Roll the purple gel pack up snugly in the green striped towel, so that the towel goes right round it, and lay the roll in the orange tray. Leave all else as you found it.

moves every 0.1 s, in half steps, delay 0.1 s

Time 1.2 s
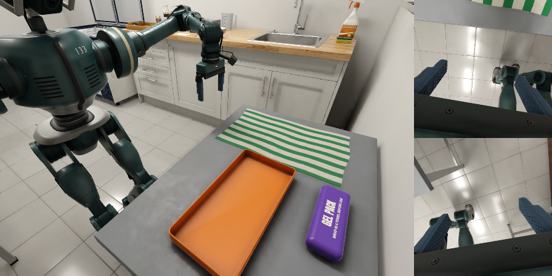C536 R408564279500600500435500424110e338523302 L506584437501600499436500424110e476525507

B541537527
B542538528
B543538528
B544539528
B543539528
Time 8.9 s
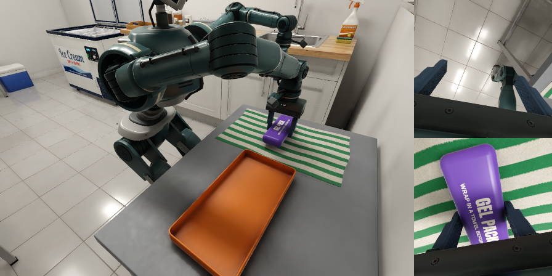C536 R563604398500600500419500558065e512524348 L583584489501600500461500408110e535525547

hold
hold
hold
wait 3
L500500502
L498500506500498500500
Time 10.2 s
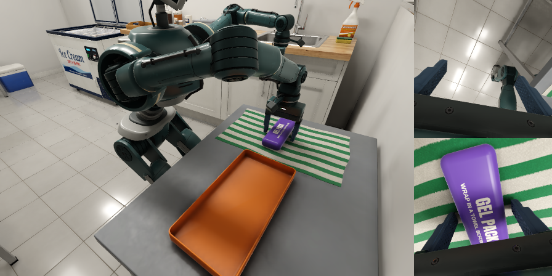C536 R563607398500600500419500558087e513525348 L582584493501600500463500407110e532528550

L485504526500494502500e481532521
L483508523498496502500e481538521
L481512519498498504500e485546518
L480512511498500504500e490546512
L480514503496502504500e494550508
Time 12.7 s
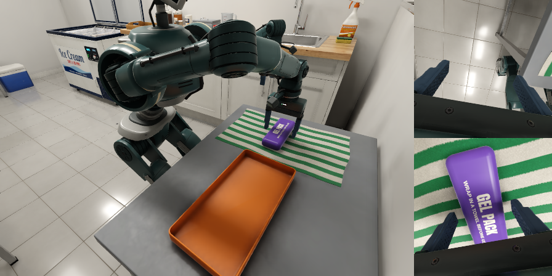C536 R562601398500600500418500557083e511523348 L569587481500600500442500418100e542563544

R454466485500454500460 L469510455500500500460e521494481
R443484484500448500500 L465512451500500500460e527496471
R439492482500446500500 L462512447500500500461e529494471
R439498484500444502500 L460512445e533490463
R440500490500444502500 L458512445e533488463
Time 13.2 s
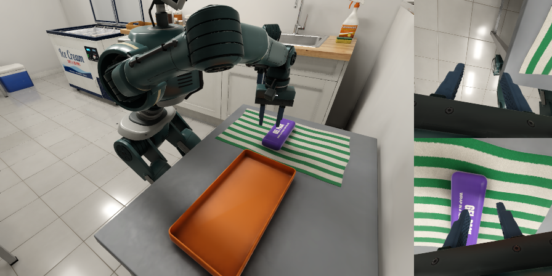C536 R551593394501600500403501523043e502517338 L561590470500600500442500418059e549561537

R440502498500446500500 L460512443e535486457
R440506508500446500500 L460518447e533490453
R440510516500444502500 L462524449e531494453
R445512524500444500500 L467528455e525496457
R445514530500446500500 L473528461498500500500e519502461
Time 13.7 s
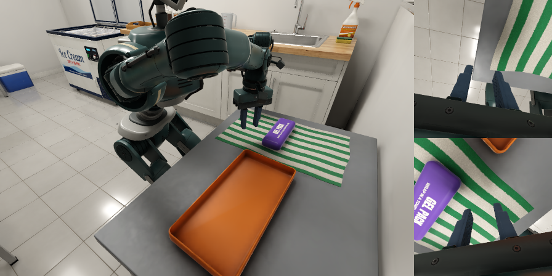C536 R533594394501600500406501465034e496518331 L550595453500600500442500418034e558558525

R447516530500446502500 L477530467e513516466
R447518530500446502500 L479530473e509522468
R453526527500452500500 L483526476e507518474
R459536523500464500500 L485522480e507512480
R474540513500480500500 L490518484e506510486
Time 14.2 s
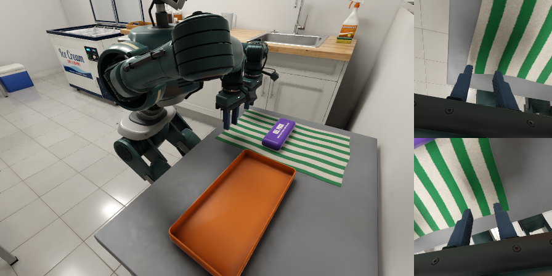C536 R518599402501600500435501424034e499520333 L543603444500600500442500418034e562562515

R488536506 L492514488
R496522502
hold
hold
L500500500
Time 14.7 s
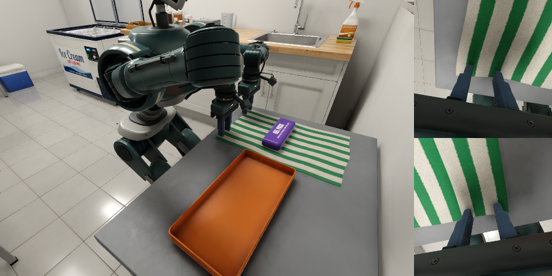C536 R514606404501600500442501418034e503523334 L542606442500600500442500418034e563563513

R502502500 L500502500
R506508496 L502510500
R510514494498500502500 L506520498
R508516496 L504520498
R502514498 L502516500
hold
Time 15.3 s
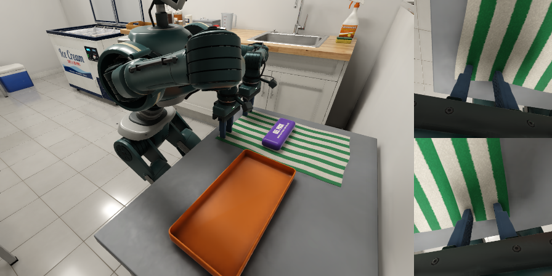C536 R516608403500600500442500418034e503525334 L542608441500600500442500418034e563565513

R502510498 L502510500
R502508498 L502508500
R502506498 L502506500
hold
hold
R502506500500500500493 L500506498500500500493
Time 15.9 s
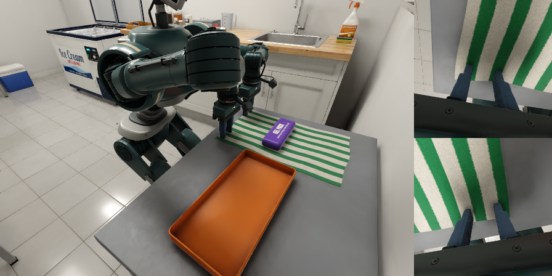C536 R516608403500600500442500418034e503525334 L542608441500600500442500418034e563565513

R504506502 L498504496
R504504504 L496504494
R504504506498500500493 L498504494500500500493
R504506506 L498504494
R502504504500500500493 L498506496500500500493
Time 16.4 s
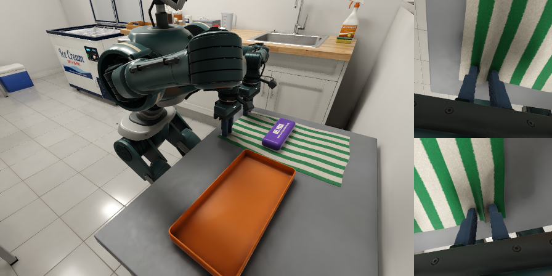C536 R517608404500600500442500418020e504525335 L542608440500600500442499418020e563565511

R502504504 L496504496
R502506504500500500494 L496504496502500500495
R504506504
R502504502500500502497 L498506498500500500497
L498506498
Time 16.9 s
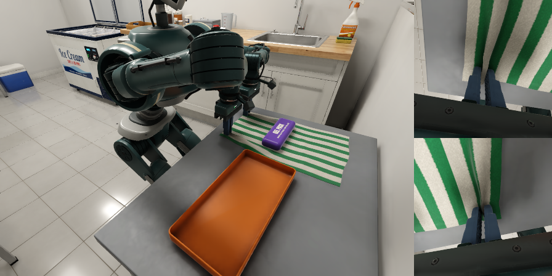C536 R518608405500600500442500418003e505525336 L541608439500600500442500418008e564565510

R500504502500500500497
hold
R500504500 L500506500500500500497
R500504500500500500504 L500506500500500500504
hold
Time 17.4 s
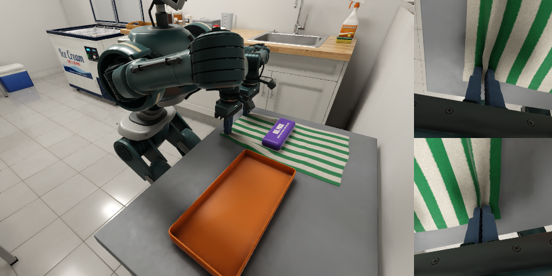C536 R518608405500600500442500418002e505525336 L541608439500600500442500418008e564565509

R504494498 L504494498
R510474492 L510474492
R520452485 L520450485e512458488
R527438479 L527434479e513440480
R539436473 L539432471e511444474
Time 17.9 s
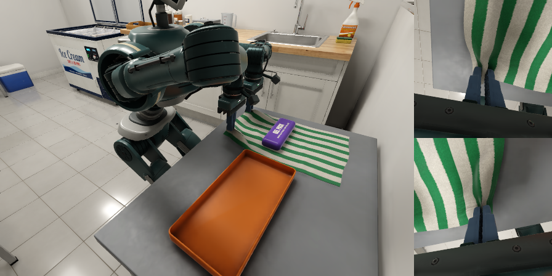C536 R520603403500600500442500418002e502523334 L543603437500600500442500418008e565561508

R549442465 L549442463e511442476
R557454458e480494485 L559454458e509452470
R561466454e488498488 L565464454e507474462
R567478452e496502492 L569478450500500500500e507486458
R567496450e502514496 L571496450
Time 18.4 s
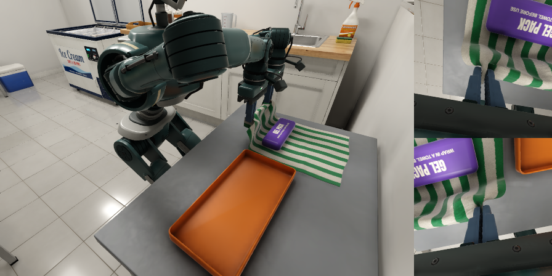C536 R536588392500600500442500418002e496519330 L559587426499600500442500418008e568548500

R567510450e506516498 L568510448
R565524452e512524500 L567526450
R559534458 L561536456
R551536462 L553540462
R541532471 L543536469
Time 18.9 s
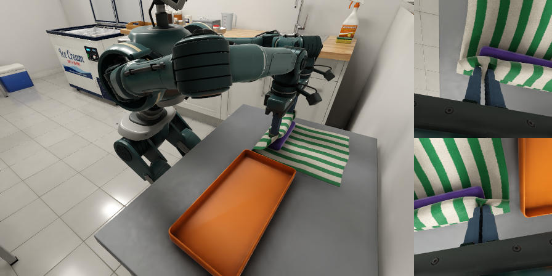C536 R553593380499600500442500418002e498525329 L577592413499600500442500418008e569549487

R531526477 L533530475
R522518485500500498532 L522520483500500498526
R512506492 L512508492
R506498496 L506498496
R508494494 L508494494
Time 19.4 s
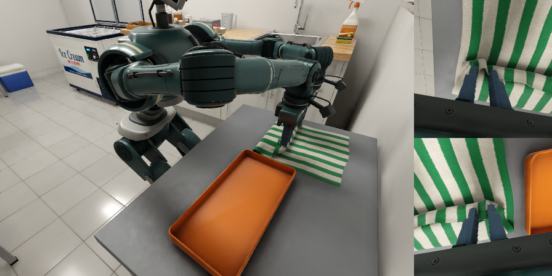C536 R559597375500600500442500418016e501529330 L584597408500600500442500418019e569552481

R518490487 L518490487
R531484477 L529484477
R547484463496500496500 L549484467496500496500
R564488446488502486500 L571490456490502486500
R576502438481500475500e508494512 L585502451481500475500e495492474
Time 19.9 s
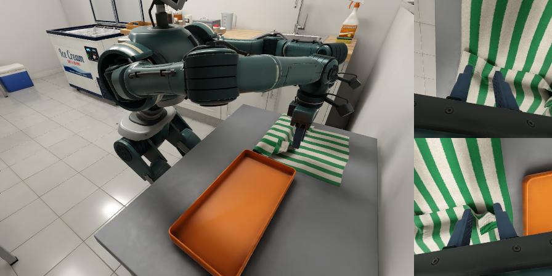C536 R568594368503600498442500418034e502530331 L593594402502600498442500418034e568550475

R578516434477500467500 L589518453475500467500
R568528438475500467500 L581530460475500465500
R557538450477500469500 L565538464477500469500
R541538467483500476500 L545538473483500476500
R527534479490500484500 L529536481490500484500
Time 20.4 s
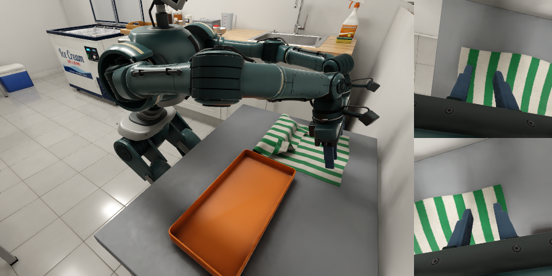C536 R587600353530593478442500419034e504531333 L614600391530593479442500419034e567552471

R516524488 L516526488494500492500
R506512494498500496500
hold
hold
hold
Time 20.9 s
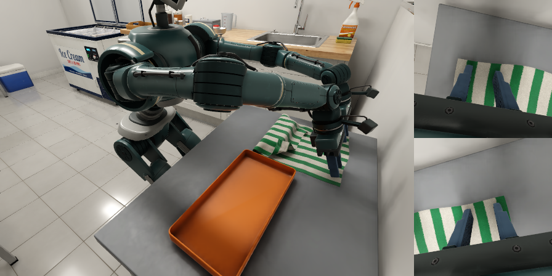C536 R590605351535590475442500419034e505534333 L617605389534591476442500418034e567556471

R500504502 L500504502
R500512504500498502500 L502514502
R500520504 L502520502498500498500
R500520502 L500518502
R500514500 L500514502500500500500
R498514500
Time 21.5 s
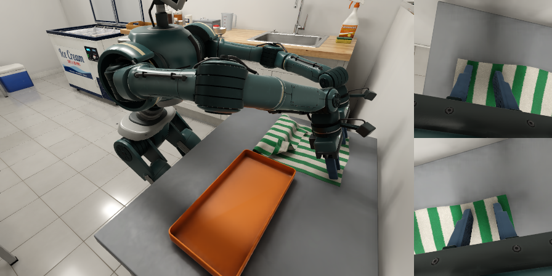C536 R590607352534591475442500418034e506535334 L617607390535590475442500419034e567558472

hold
R498512500 L500512502
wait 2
R500512502500500502493 L500512500502500502493
R502510504 L498512498
R502510506 L496510496502500502493
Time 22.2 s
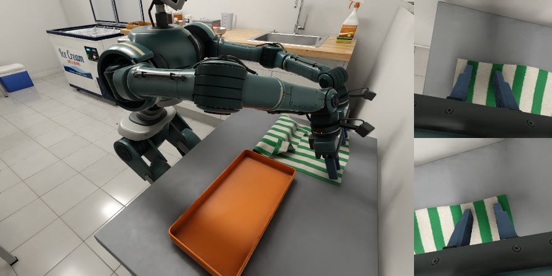C536 R590607352535590475442500418033e506535334 L617607389535590474442500419031e567558472

R502510504500500502493 L496510496502500502493
R502510506 L498510496502500502493
R502510502500500502493 L498510498502498500493
R502510504 L498510496502498500493
R502510502500502502495 L498510498500500502495
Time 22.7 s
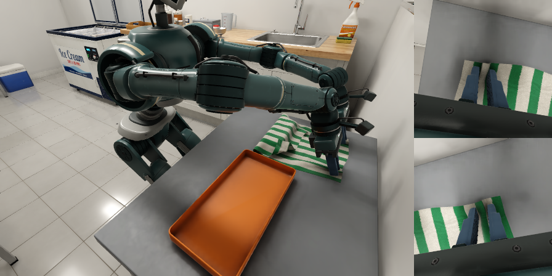C536 R591607353535590475443500418016e507536335 L616607388535590475442500419014e567558470

R502510502 L498510498500500502496
R500510502500500502497
L500510498
R500510500 L500510500502500502497
hold
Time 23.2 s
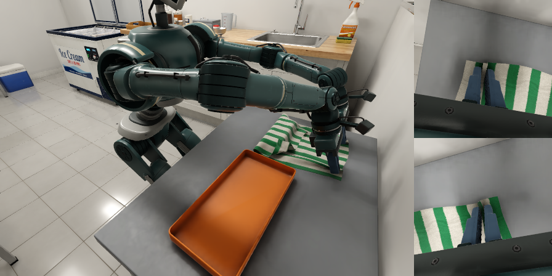C536 R591607354535590475443500418007e507536336 L615607387535590475442500418008e567558470

R500510500500500502497
hold
hold
R488488504502502504500 L490486508502500502500
R476462515504502506497 L478460517504500504500
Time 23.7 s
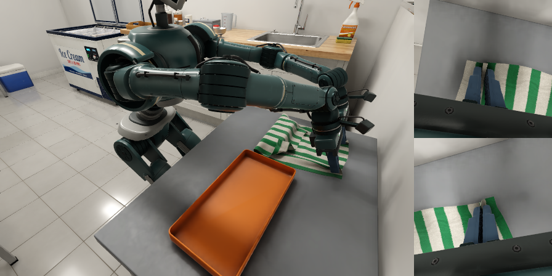C536 R591607354535590475443500418003e508536336 L615607387535590475442500419008e566558470

R463434525504500506500 L465434529506500506500
R449424536506500508500 L449424540506498508500
R433430548506500510504 L435430550506498510500e509462548
R422440556506500512500 L424442558508500510500e508468554
R416454561506502512500e486476494 L416456565508500510500e504476556
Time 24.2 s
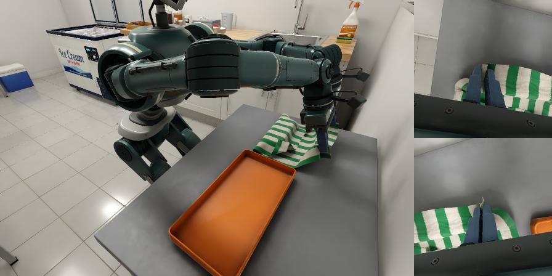C536 R580592363530593480443500418002e502526333 L603591395529593479442499418008e569550479

R412470565506502510500e478466495 L412470567508500510500
R410494565506500510500e480468499 L410492569508500510500
R410512565506500510500 L412512567508500510500
R418542559506500512500 L420540560508500510500
R427562550506500510500 L430562554508498510500
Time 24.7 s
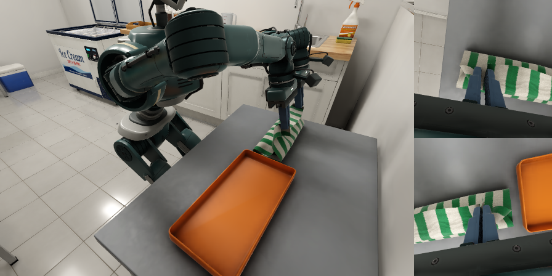C536 R556586380521597485442500418002e497518331 L579586412522596485442500419008e569547494

R441566542506500510500 L441566546506498508500
R451560535506500508500 L453558535506500508500
R463548525504500506500 L465546527
R473536519502500504532 L475534521504500504526
R484518510 L486518512
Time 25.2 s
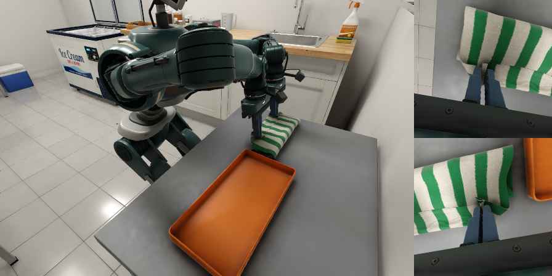C536 R541600390515598490442500418002e500524332 L564600423515598489442500418008e567555502

R494502504 L494502504
R496492504 L496490502
R496484504 L494484504
R498464502e490476502 L496478502500500502500
R502448502500504502540e486468500 L500472500502500502500
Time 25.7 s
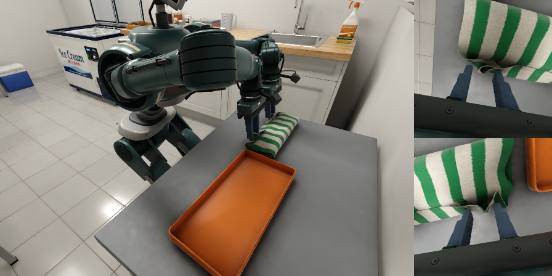C536 R538601392514599490442500418034e501524332 L562601425514599491442500418034e567555503

R508446502502522502540e490472504 L504462502502500504500
R514456504504540502540e496478508 L508454508502500504500
R520466507506550500540 L519450517504500504500
R526474509506554500540 L531448527504500506500
R532482509506556502540e508496512 L541456537504500506500e493474528
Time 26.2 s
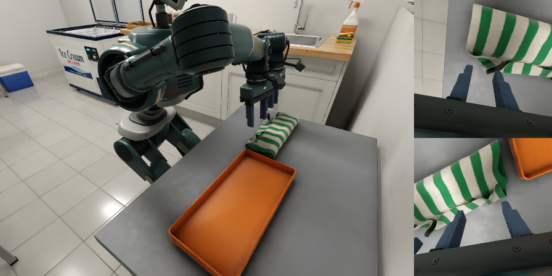C536 R541588393510599490423501436063e499517334 L564590427511599493442500418034e567550504

R534488511506556502533e517494524 L545464543504500506500e491478532
R534494511506556502500e519494525 L549470545506500506500
R536498513506556500500 L549472545504500506500
R536502511506556500500 L547474543504500506500e489474528
R536500511506556502500 L543474539504500506500e491470520
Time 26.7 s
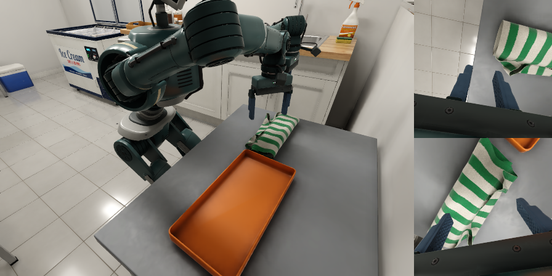C536 R550585396504600492401502484105e504516341 L576580438505600496442500419034e565545512

R536502511506556502500 L539476535504500504500
R536506511506556500500 L533482531504500504500
R532514511506556500500 L529484527e494484510
R526522509506552500500 L525486521502500502500e492478512
R516528506504542500500 L519488517e496484504
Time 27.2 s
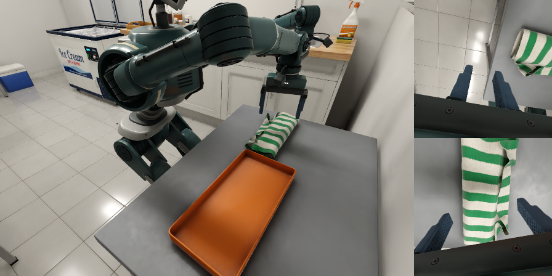C536 R560587399499600497407500538105e509518347 L586574448501600499442500419034e563540516

R508530502504528500500 L514492514502500502500e498492502
R502520500502514500500
hold
R500500500 L500500500
hold
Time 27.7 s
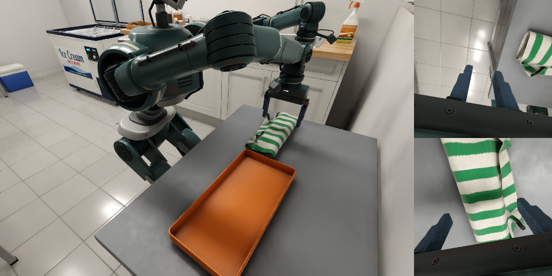C536 R562592400499600500419499558105e510520348 L589572451499600500442500419034e562537517

R500504500
R498520502500500498500
R496538502500502498500
R498550502
R500554500500500498460
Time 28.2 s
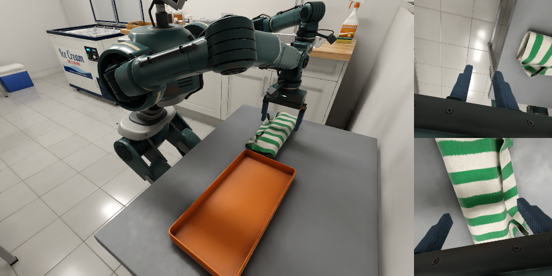C536 R562598400500600500419500559105e511522348 L589572451500600500442500419034e562537517

R500544500500500498460
R498534500500502500464
R500518500
hold
hold
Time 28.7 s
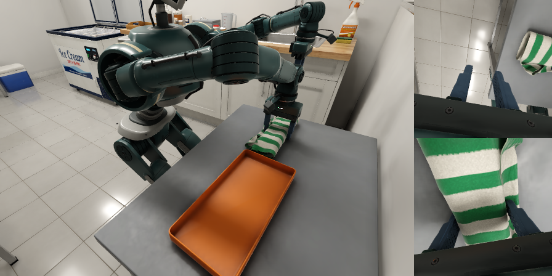C536 R562607400500600500419500559069e513527348 L589572451500600500442500419034e562537517

hold
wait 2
R500478500
R500456500e490472502
R500434502
R498418500
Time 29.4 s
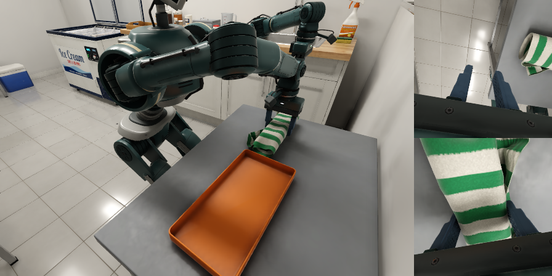C536 R562601400500600500419500559069e512524348 L589572451499600500442500419034e562538517

R496404484
R489404464
R478428433
R469458407
R465482391e436492430
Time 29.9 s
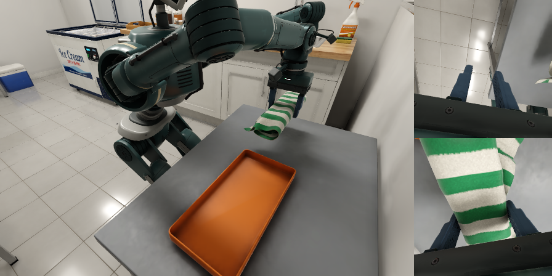C536 R558580389501600500419500559069e503514342 L589572451500600500442500419034e562538517

R463494387
R463498387
R463500389
R463500389
R463498389498502502500e431514456
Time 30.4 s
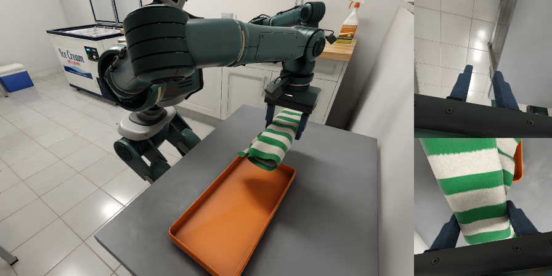C536 R550578361501600500419500559069e485516323 L589572451500600500442500419034e562538517

R463498387e433514462
R463498387e435520466
R463502387e439524470
R465508393500500500500e445524476
R467534413e455528479
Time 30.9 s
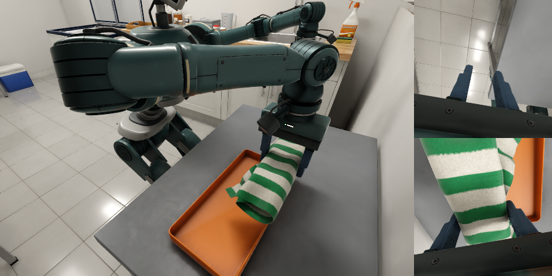C536 R539579327500600500420500560069e467522312 L589572451500600500442500419034e562538517

R468560439e465532483
R465574481e470534485
R463572517e472526489
R457558533
R457544535
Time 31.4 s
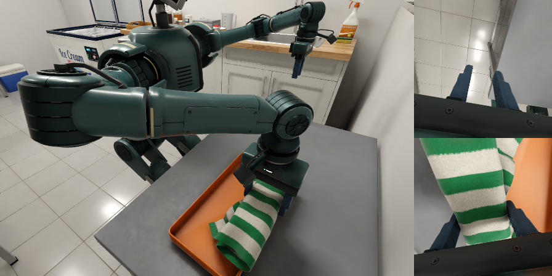C536 R529596319500600500420500560069e456530307 L589572451500600500442500419034e562537517

R459534533
R467528529
R473522521
R480516515500500500521
R490510508
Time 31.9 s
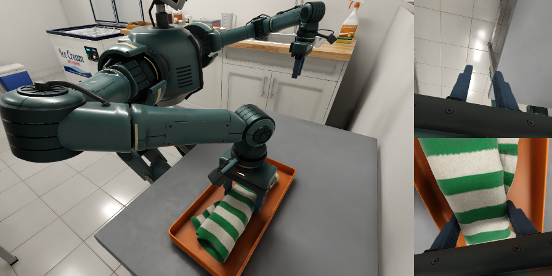C536 R520605326500600500420500560069e449535305 L589572451500600500442500419034e562537517

hold
hold
hold
hold
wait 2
R500476500
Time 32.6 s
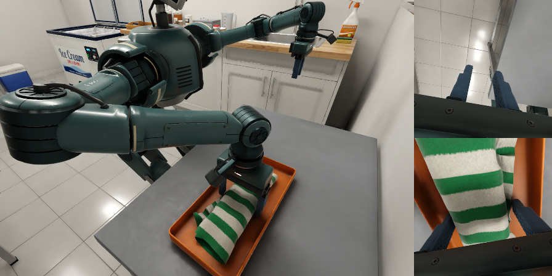C536 R519606327500600500420500560090e448535305 L589572451500600500442500419034e562537517

R498448500
R494422504
R486408510
R476412517
R471424523
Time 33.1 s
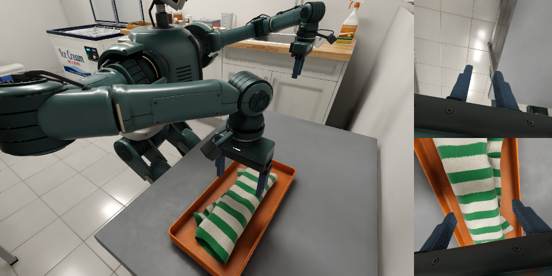C536 R517590328501600500420501560090e445532306 L589572451500600500442500419034e562537517

R473440521
R476456517
R486478510
R494494504
hold
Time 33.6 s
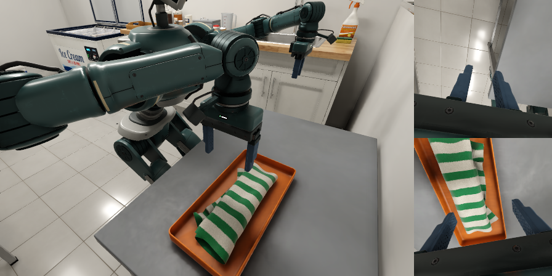C536 R511576333501600499420501560090e441531306 L589572451500600500442500419034e562537517

hold
hold
hold
hold
hold
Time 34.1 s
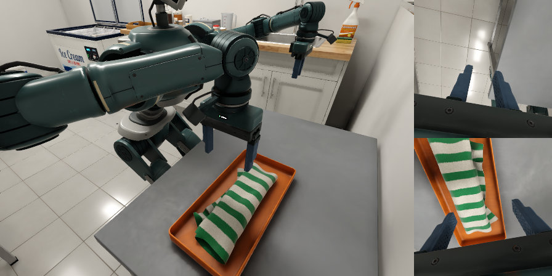C536 R511576333500600500420501560090e441531306 L589572451500600500442500419034e562537517

hold
hold
hold
hold
hold
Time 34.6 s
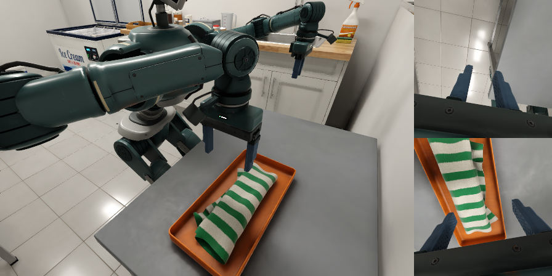C536 R511576333500600500420501560090e441531306 L589572451500600500442500419034e562537517

done
